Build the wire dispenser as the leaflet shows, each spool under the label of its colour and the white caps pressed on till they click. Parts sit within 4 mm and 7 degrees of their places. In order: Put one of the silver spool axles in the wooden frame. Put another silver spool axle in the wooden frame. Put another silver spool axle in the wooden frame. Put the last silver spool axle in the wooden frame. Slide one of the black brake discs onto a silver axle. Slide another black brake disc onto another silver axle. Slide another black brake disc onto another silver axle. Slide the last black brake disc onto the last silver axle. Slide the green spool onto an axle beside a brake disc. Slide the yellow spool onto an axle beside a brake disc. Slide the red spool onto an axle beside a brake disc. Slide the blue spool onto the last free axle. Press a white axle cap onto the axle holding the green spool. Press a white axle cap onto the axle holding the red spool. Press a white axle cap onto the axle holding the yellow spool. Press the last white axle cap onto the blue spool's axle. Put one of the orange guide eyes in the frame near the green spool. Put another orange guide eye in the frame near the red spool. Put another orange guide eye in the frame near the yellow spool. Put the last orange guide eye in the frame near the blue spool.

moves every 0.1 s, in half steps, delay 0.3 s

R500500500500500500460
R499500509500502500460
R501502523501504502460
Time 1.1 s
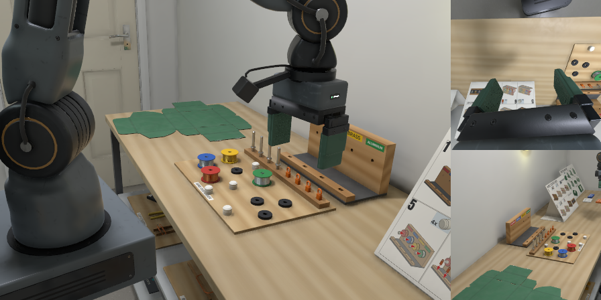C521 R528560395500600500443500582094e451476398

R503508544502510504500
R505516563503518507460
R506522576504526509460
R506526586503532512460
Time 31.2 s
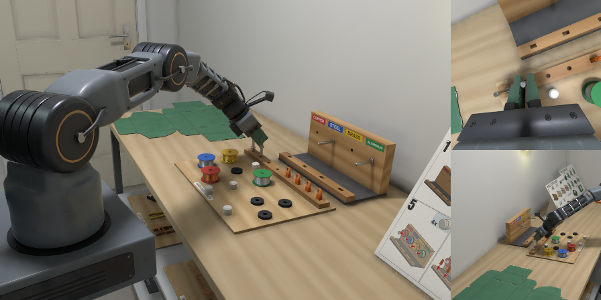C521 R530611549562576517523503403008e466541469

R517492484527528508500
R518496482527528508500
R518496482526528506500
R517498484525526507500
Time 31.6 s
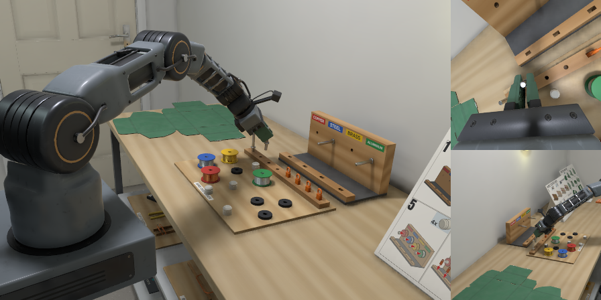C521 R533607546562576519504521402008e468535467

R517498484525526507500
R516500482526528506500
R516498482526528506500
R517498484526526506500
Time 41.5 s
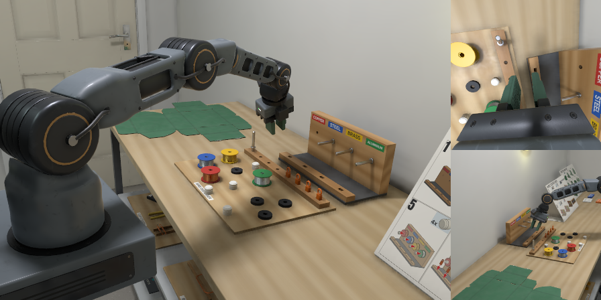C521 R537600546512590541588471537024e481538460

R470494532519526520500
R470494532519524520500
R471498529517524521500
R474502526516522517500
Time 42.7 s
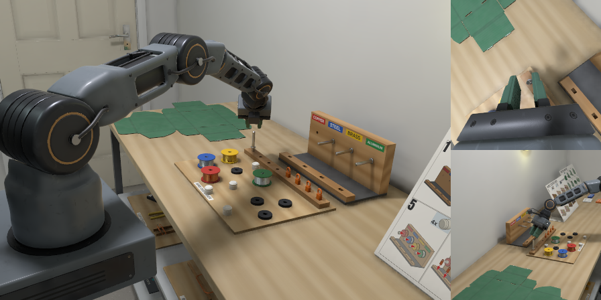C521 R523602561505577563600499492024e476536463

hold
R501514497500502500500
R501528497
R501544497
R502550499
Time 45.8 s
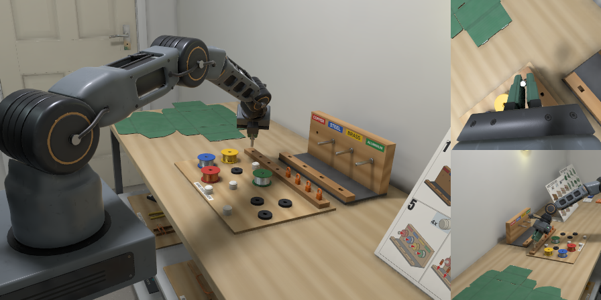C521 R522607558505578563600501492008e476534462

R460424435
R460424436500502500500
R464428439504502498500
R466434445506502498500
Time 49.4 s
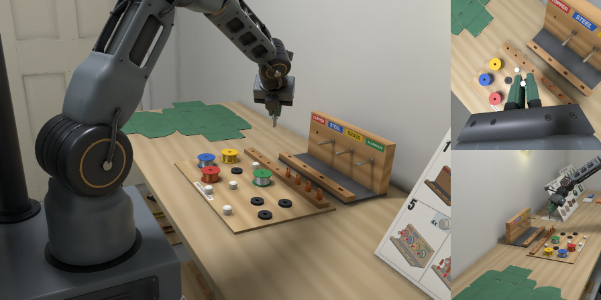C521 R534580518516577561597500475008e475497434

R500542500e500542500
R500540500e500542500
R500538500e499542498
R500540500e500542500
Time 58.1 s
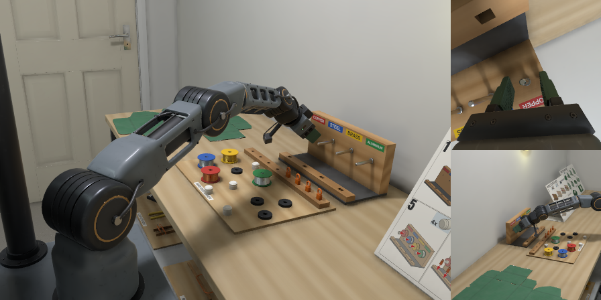C521 R567607556563561547459475588048e488563464

R463500457498508520500
R461500447496510528500
R464502439493512531500
R465504437493512535500
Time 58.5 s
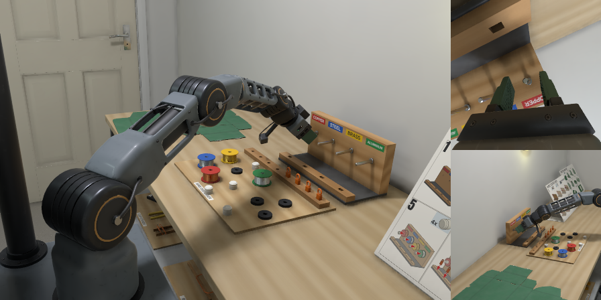C521 R563608553561564546461474588048e486555462

R466504434495512535500
R468504433495512535500
R467504431493512535500
R469504431494514537500
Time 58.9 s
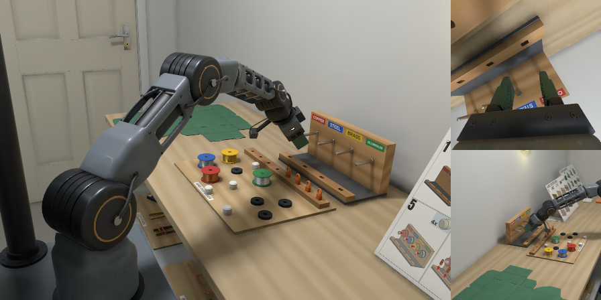C521 R555608540550577539474470592048e483543455

R469504431494514537500
R468504429494512537500
R467504427493512535500
R467504425495512535500
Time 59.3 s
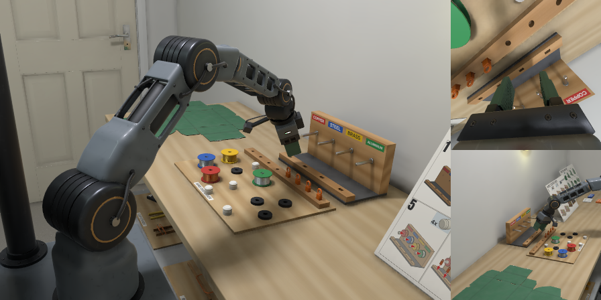C521 R548608526532589532491469595048e482535448

R467504425496512536500
R468504424494514537500
R468506424493514535500
R468506423495512535500
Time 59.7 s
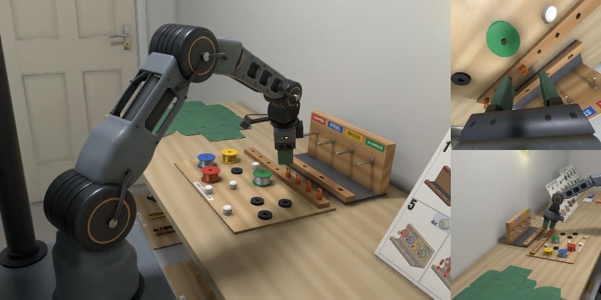C521 R541609510511596526508473596048e481529440

R467506421496512536500
R468506423494512537500
R468508424493512535500
R471510425495512535500
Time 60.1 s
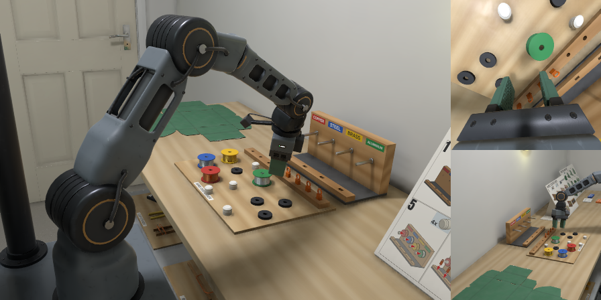C521 R533610494489597523524481595048e481525433

R473512429496512532500
R478516442496510528500
R482520458498506520500
R489524474498504512500
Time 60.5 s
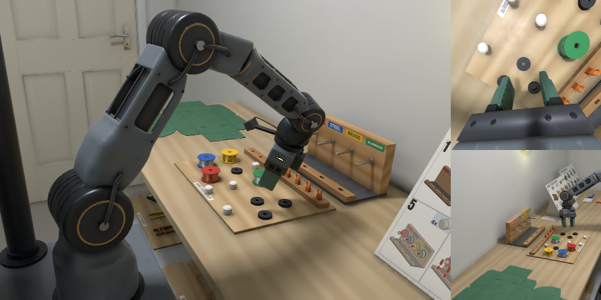C521 R526612477466592521536492593048e483523427

R495524489498502505500
R498518496
R502510499
R500504500
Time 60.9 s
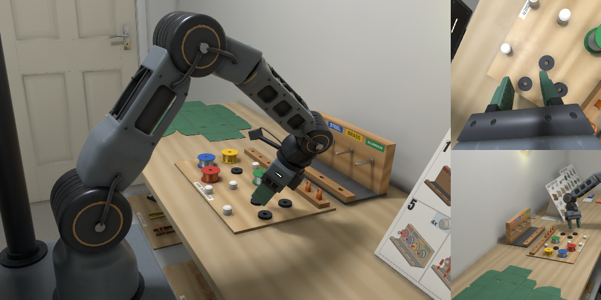C521 R522616468454586522542499591048e485523424

hold
hold
hold
R499514498
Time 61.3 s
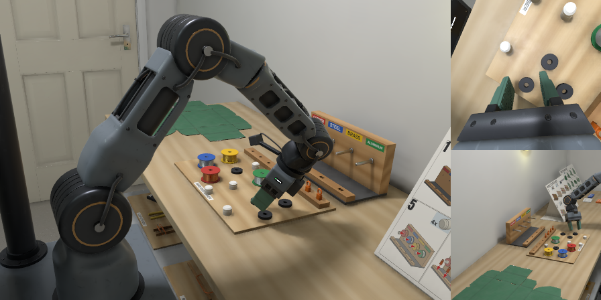C521 R522619467453586522542501591048e487524425

R497528497
R496532495
R498528496
R499520498
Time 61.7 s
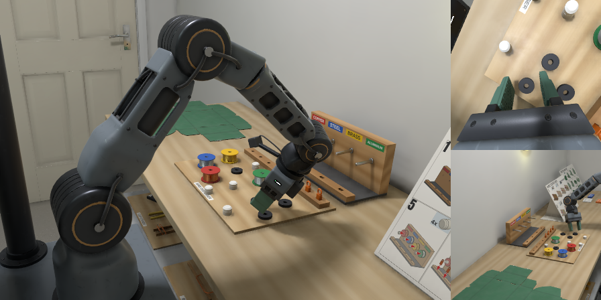C521 R522621467453586521542501591048e487525425

R500510500
R500506500
hold
hold
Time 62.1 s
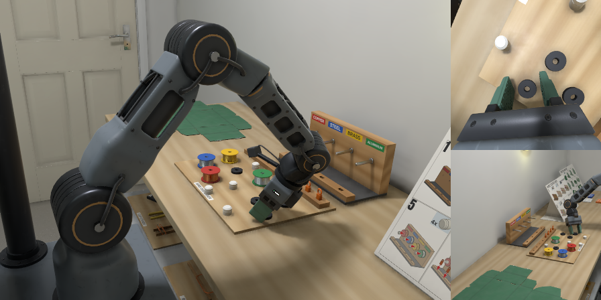C521 R521626466453586521542501591048e489527426

R500506500500500500460
R500506500500500500460
R500506500500500500460
hold
hold
R498506501500500500460
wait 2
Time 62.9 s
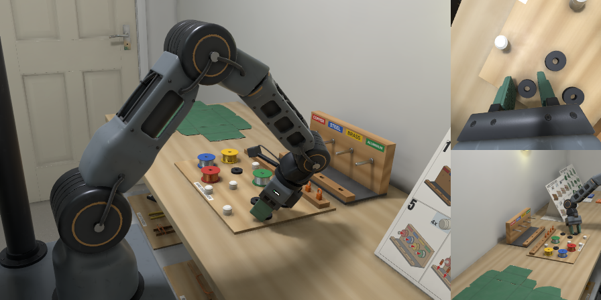C521 R522626466453586521542501591036e489527426

R500498500
R501486502501500497500
R504476505508498492500
R510478509514498486500
R518484512518498480500
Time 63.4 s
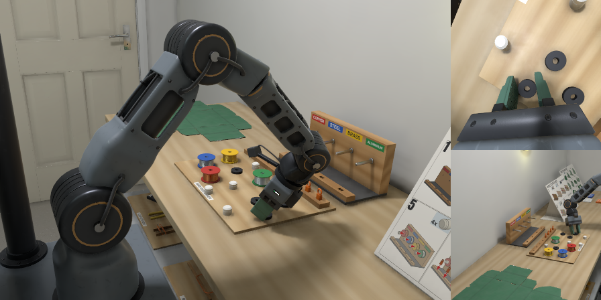C521 R522625466453586521542501591033e489527426

R523484514522498474500
R524484516524498470500
R527486517525498468500
R529486518524498468500
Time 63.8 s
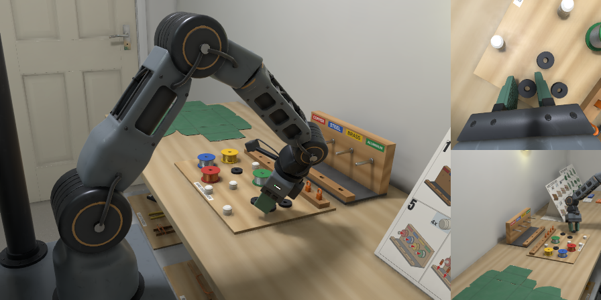C521 R524621469463588530540486591033e486523424

R529484518524498468500
R530486520524498468500
R533486521523500467500
R534484520521500467500
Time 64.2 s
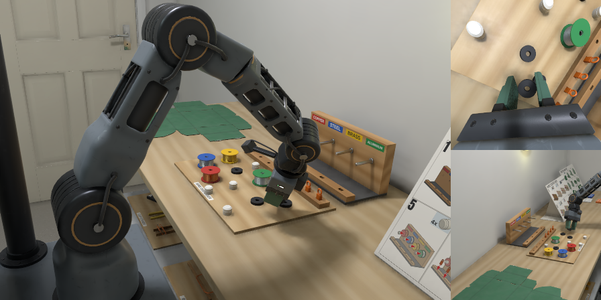C521 R530618473483587545532461586033e481520421

R535484522521500467500
R538484523520500466500
R538484523518500464500
R540484524518500464500
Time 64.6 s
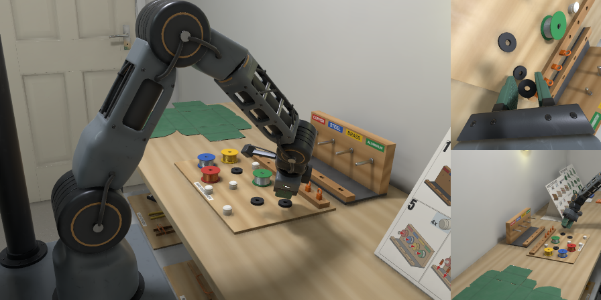C521 R537615477503580559520441578033e479518419

R543484525516502465500
R546484526514502466500
R546486526514504466500
R549488525511506465500
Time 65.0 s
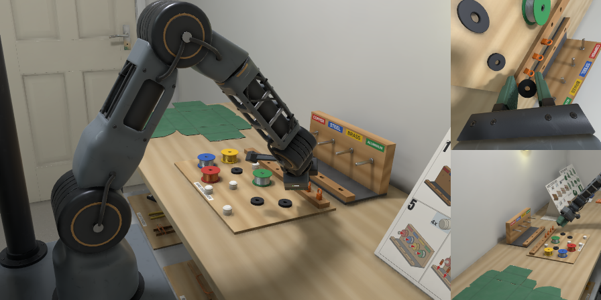C521 R546612482523568569503428570033e480519420

R554490525509506464500
R558492525506508463500
R561496527504510464500
R558500525504510468500
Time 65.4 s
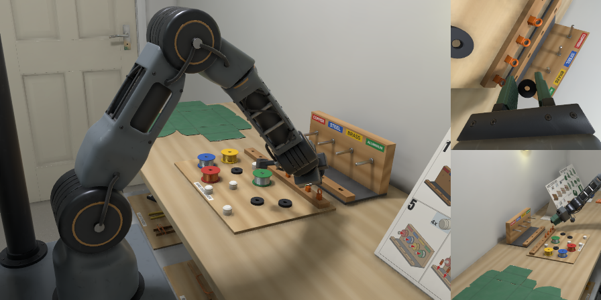C521 R556609488540555573486424564033e483521422

R552504521502510473500
R546506517500508480500
R537502515500504489500
R524500512
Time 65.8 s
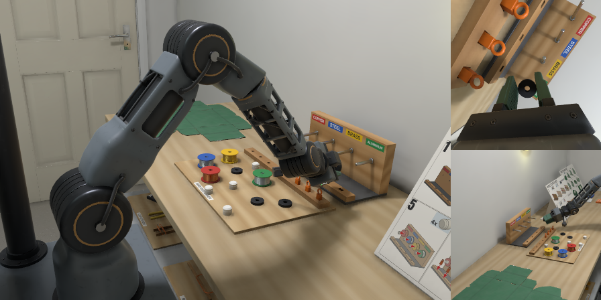C521 R569609493557541572472428563033e489527427

R514500507
hold
hold
hold
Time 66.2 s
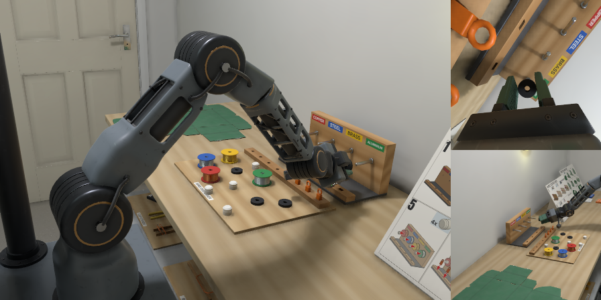C521 R576610496561537570469430564033e493531430

R509502505500502500500
R518504508
R524506512499502503500
R530502514
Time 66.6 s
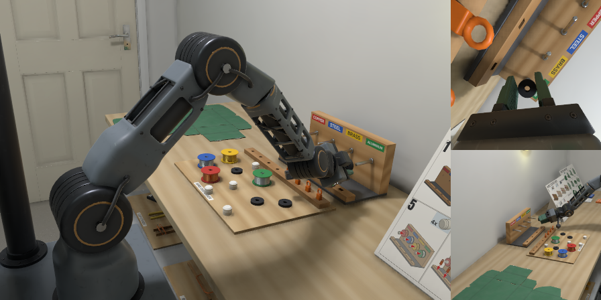C521 R576610496561537570469430564033e493532431

R532502515
R534500514
R537500517
R541498520
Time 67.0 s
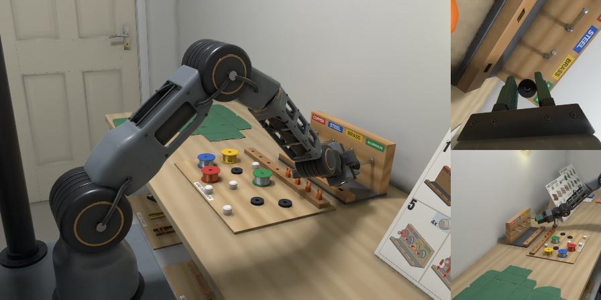C521 R582611499562538569470430565033e496535432

R537500515
R526500511
R514500507
R508500503
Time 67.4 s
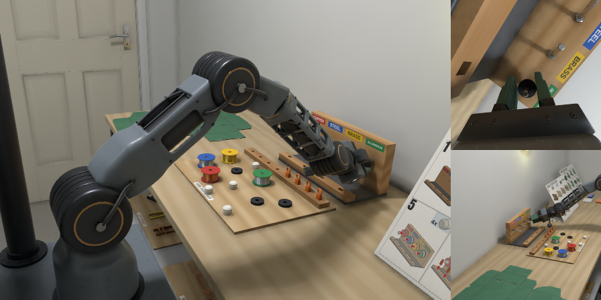C521 R590611503562538569470430565033e500541434

hold
hold
R503500503500500500515
hold
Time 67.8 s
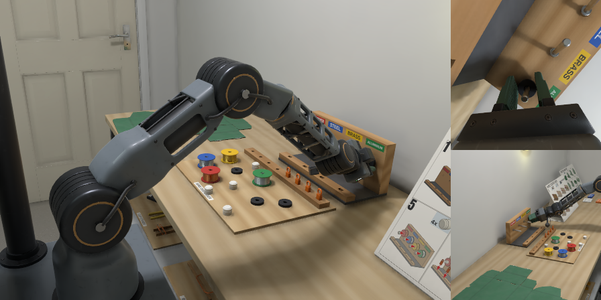C521 R593610504562538569470430565033e502543435

hold
hold
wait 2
R497500499
R489500494
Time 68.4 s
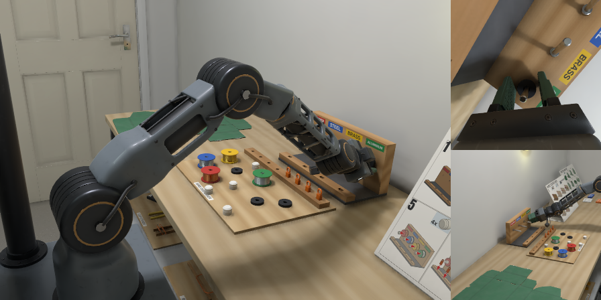C521 R594611504562538569471430565047e502544435

R479498487500498500500
R477492481495490498500
R481486480489482494500
R481484480484474494500
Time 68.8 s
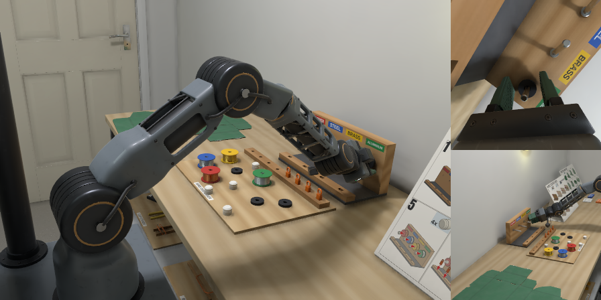C521 R592611503562538569470430565048e502543435

R475484482482470492500
R472486486482468492500
R468490490482468492500
R465490495482468492500
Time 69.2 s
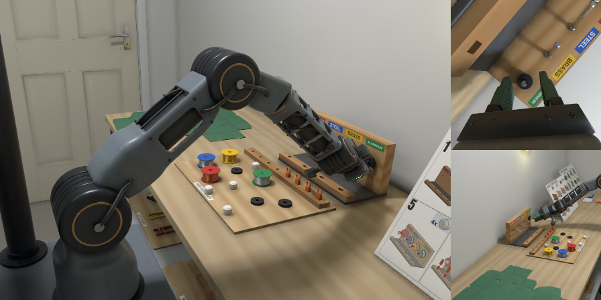C521 R587608499553542574458437565048e500538431

R462492498481466491500
R462494503483466490500
R459498506484468492500
R454498510483468490500
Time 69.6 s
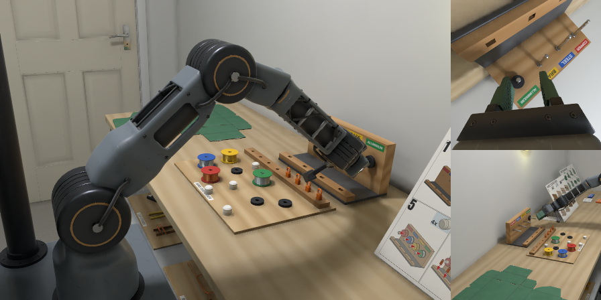C521 R580605497537549579439449561048e498535428

R452500514483468490500
R450504515483468490500
R449504517483466490500
R446504522483466490500
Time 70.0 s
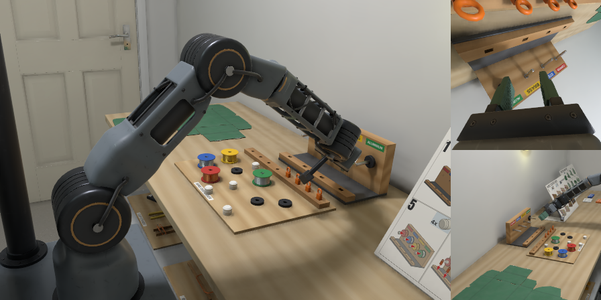C521 R571604499522557579422462549048e496532427

R447506524484468492500
R444508526484468492500
R440508527483468490500
R439508530485468489500
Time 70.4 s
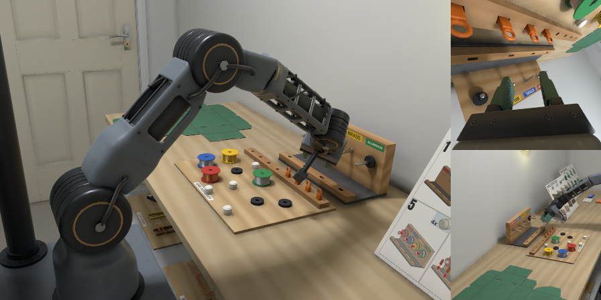C521 R560605503507566575409473532048e493530429

R440510532485466489500
R438512533485466489500
R436512533485468489500
R435512536485468489500
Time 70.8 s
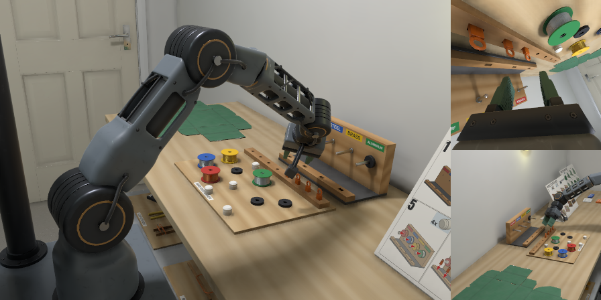C521 R547607509495574567402483512048e489529432

R435512536485466489500
R435512536485466489500
R437512535485468489500
R437514535487468490500
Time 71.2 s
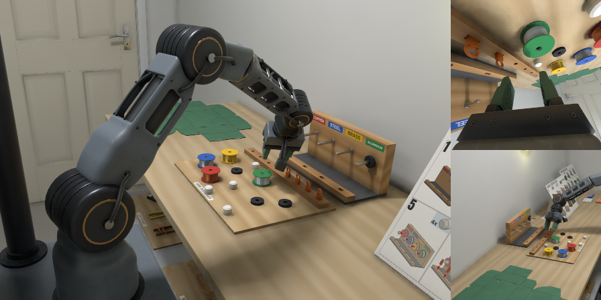C521 R533610516486582555401492488048e485529437

R440514532487466490500
R443512528487468490500
R446512527487470490500
R456514520488474492500
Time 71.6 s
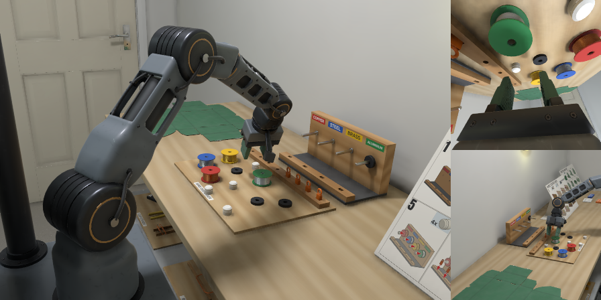C521 R519613524481589542407497465048e481531444

R469516513491480493500
R481518506496488495500
R491522504499494498500
R498518501
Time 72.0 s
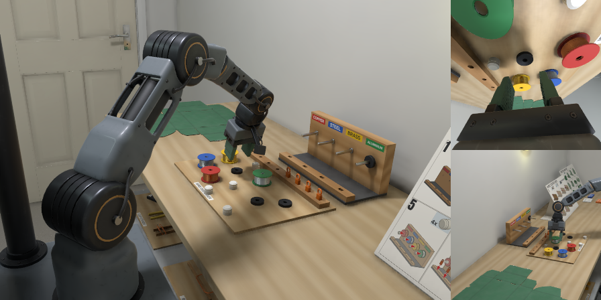C521 R509616529480594529416499446048e477533450

R500510500
hold
hold
hold
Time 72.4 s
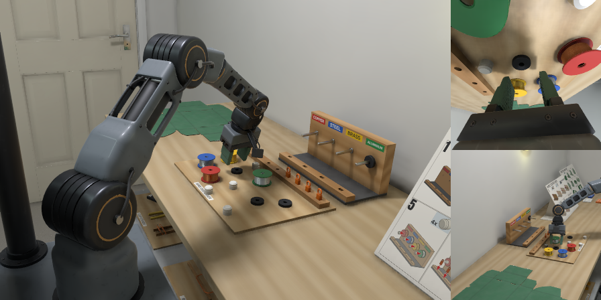C521 R507619530480594527418499442048e476535452

R504514500500502500500
R509528501
R506534500
R502530499
R500522500
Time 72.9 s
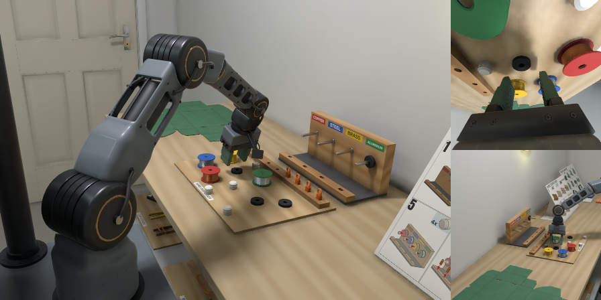C521 R507621530480594527418499443048e477535452

R502512499
R499506498
hold
R499506498500500500500
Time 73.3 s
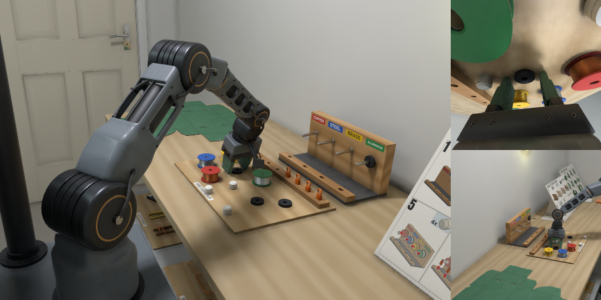C521 R508627530480594527418499443047e478538454

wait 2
R500506500500500500460
R499506498500500500460
R499506498500500500460
hold
R503506501499500498460
R503506501
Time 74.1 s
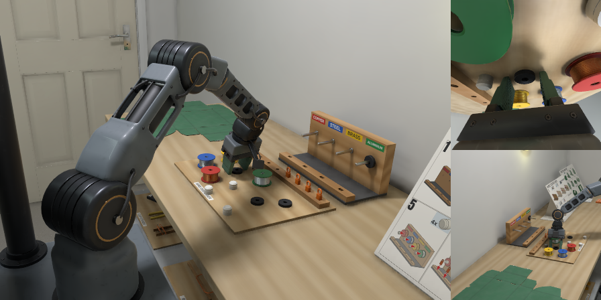C521 R508627530481594528418500443048e478538454

R500504500
R500492500
R502480499499498498500
R511472500497496488500
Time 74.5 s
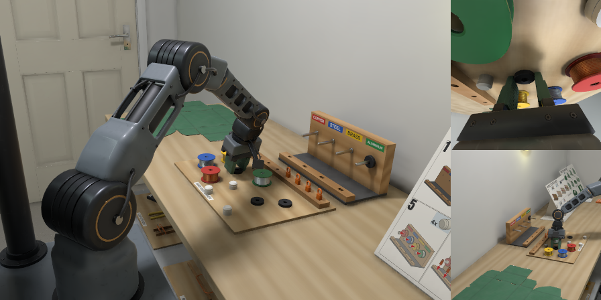C521 R508627530481594528418500443032e478538454

R521476498495494478500
R527482497495490472500
R531486496493488468500
R532488498494488466500
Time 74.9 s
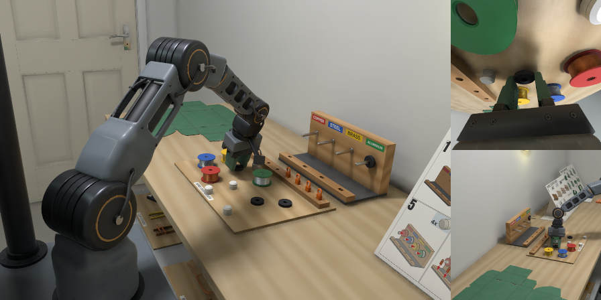C521 R509623529484595526419503442032e477536453

R532490498493488464500
R532494498492486466500
R533494497492486466500
R533494497494486466500
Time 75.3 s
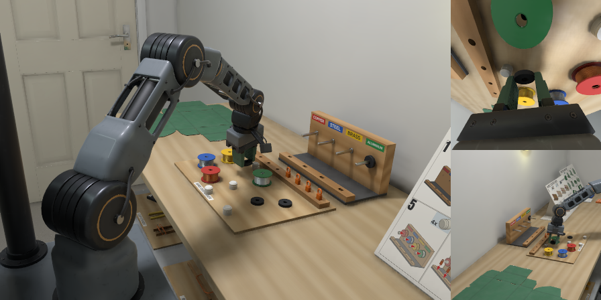C521 R516620529504597522426518435032e475534452

R531494496494484466500
R530494498494484466500
R532492498494484466500
R532492498494484466500
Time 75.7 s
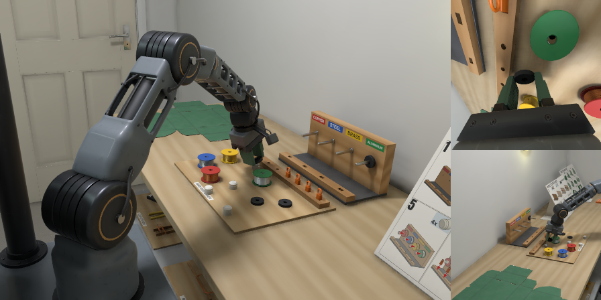C521 R523619528527595519440532426032e473534453

R532492498494484466500
R530494498493482468500
R532492499493482468500
R532492499495482467500
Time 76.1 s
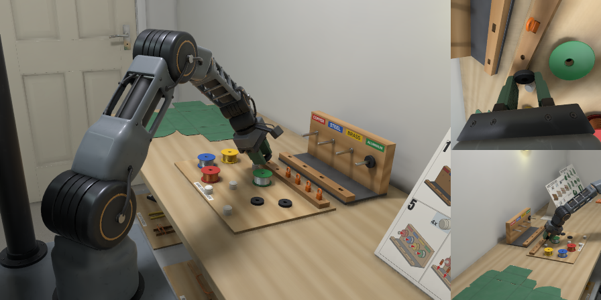C521 R529617528547586520460541418032e472533453

R532492499495480467500
R532492498493480468500
R532490499493480468500
R533490501492480466500
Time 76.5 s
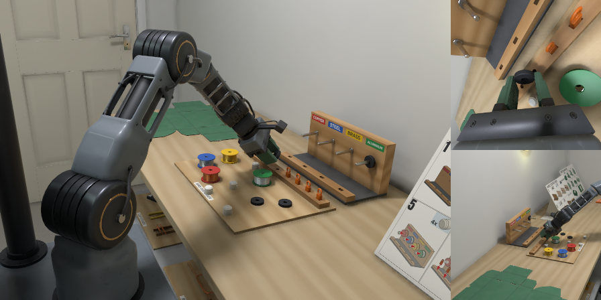C521 R536616528563574524482544412032e472533453

R533490501493480468500
R534492503493478468500
R536490502493478468500
R538488503494480470500
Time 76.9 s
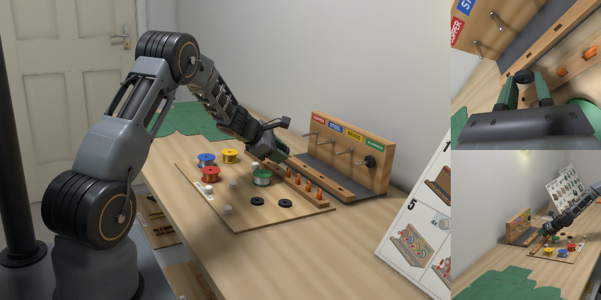C521 R543614528575559531506541409032e473534453

R536488504495480472500
R535492507494482476500
R536494509495486483500
R532494510498492490500
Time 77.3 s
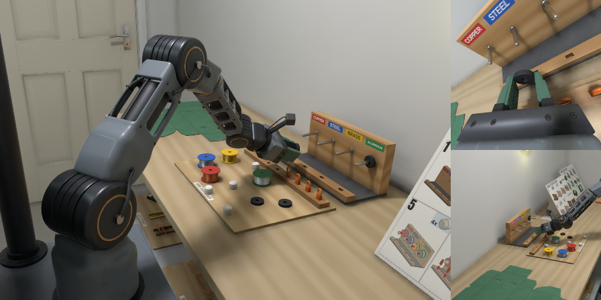C521 R550612528581543541528533410032e476536453

R525498509
R516498508
R508500503
R503500501
